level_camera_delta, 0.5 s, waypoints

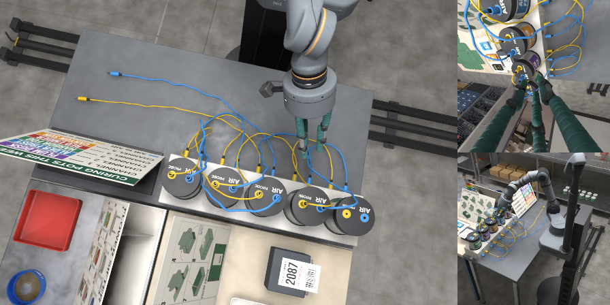R 212 733 167, 22 86 -47, -31 52 80, 29. Base. Camera 1058, 3 98 20, 100 -3 0

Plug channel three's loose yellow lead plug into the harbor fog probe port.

R512481553501500500500 B500500500
